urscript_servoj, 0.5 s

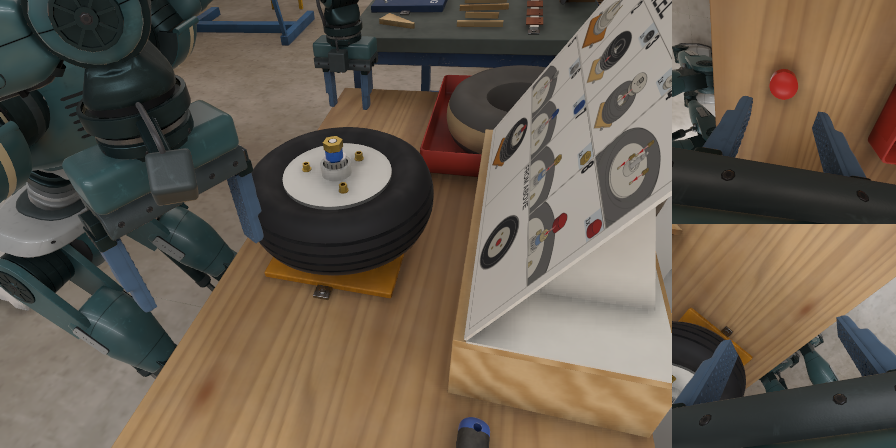R joints 132 52 -115 91 -66 99 -115, 460 -311 255, 1 0 -100, -50 -87 -1, 97. L joints 121 62 -122 115 -78 81 134, 407 284 100, 0 0 -100, 100 -7 0, 59. Torso joints 260. Base. Camera 685 -541 529, -29 70 -65, 95 30 -10
servoj([2.3064, 0.9162, -2.0056, 1.5817, -1.1447, 1.7306, -2.0146]) # right
rq_move(30) # right
servoj([2.1178, 1.0738, -2.1214, 2.0019, -1.3646, 1.4106, 2.3377]) # left
rq_move(117) # left
set_torso([0.260])
set_base([0.000, 0.000, 0.0000])

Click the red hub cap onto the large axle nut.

servoj([2.3061, 0.9165, -2.0056, 1.5827, -1.1451, 1.7296, -2.0143]) # right
servoj([2.0579, 1.0736, -2.1421, 2.0053, -1.4199, 1.3521, 2.7415]) # left
set_base([0.000, 0.000, 0.0002])
